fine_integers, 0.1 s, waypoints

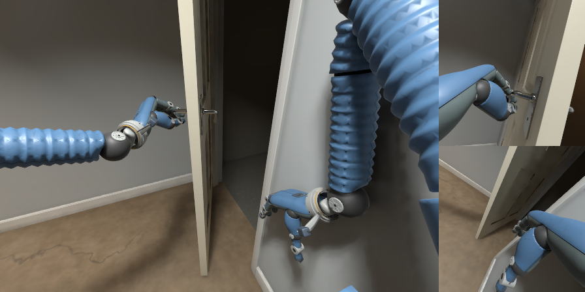R 432 -417 657, 0 0 -100, 100 0 0, 154, tips 26 -17 196, 37 167 199, 7 168 200, -22 168 194. L 853 -185 971, 37 -82 -45, -85 -10 -51, 3, tips 27 -64 195, 36 -90 201, 7 -97 200, -22 -86 194. Head -23 29. Camera 103 -38 1268, 80 -34 -50, -40 -92 0
43169,-41669,65748,-22191,-22199,23,15360,2631,-1732,19637,3711,16703,19851,696,16784,19960,-2207,16841,19372,85287,-18529,97069,15694,-18913,14609,327,2737,-6424,19528,3649,-9006,20101,660,-9676,19979,-2168,-8585,19379,-4080,5123

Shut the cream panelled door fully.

43038,-41817,65739,-22207,-22200,-2,15360,2630,-1731,19637,3712,16701,19851,695,16783,19960,-2208,16840,19372,82074,-24639,96611,15667,-18748,14473,0,3316,-8751,18608,3544,-6710,19199,784,-8390,19533,-2168,-8688,19375,-4083,5131
